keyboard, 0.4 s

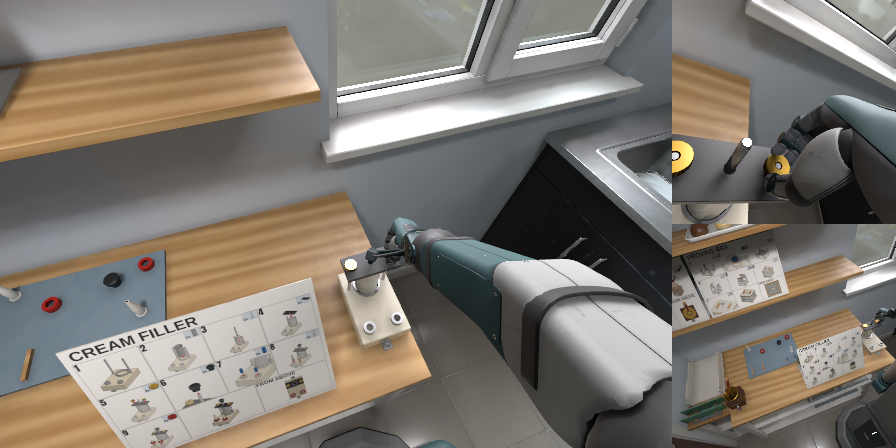R 122 611 360, -17 98 3, 19 0 98, 19, tips 13 29 124, 22 63 125, 4 63 124. Base. Head 72 54. Camera 787, 0 81 58, 100 0 0

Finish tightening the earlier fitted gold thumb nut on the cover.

> r1 z7 thumb -7 -30 9 index 2 20 6 middle 0 10 2
